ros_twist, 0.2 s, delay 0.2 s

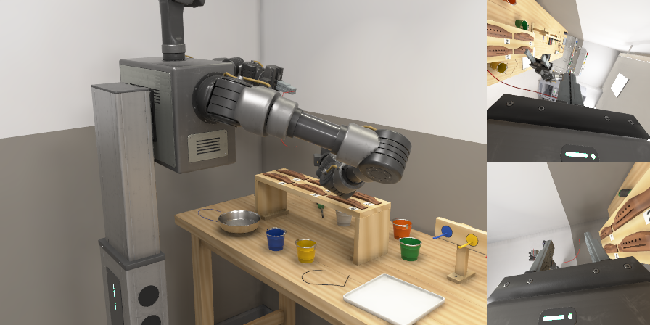R 516 -109 302, 60 80 0, 0 0 -100, 60. L 530 82 478, 14 -97 -22, 5 -21 98, 0. Base. Camera -615 -1332 726, 53 80 -27, 83 -56 -2

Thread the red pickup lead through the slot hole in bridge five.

right_twist: {linear: {x: 0.000, y: 0.000, z: 0.000}, angular: {x: 0.00, y: 0.00, z: 0.00}}
right_gripper: {position: 0.060}
left_twist: {linear: {x: -0.015, y: -0.024, z: 0.005}, angular: {x: -0.02, y: -0.01, z: 0.00}}
left_gripper: {position: 0.000}
cmd_vel: {linear: {x: 0.000, y: 0.000}, angular: {z: 0.00}}
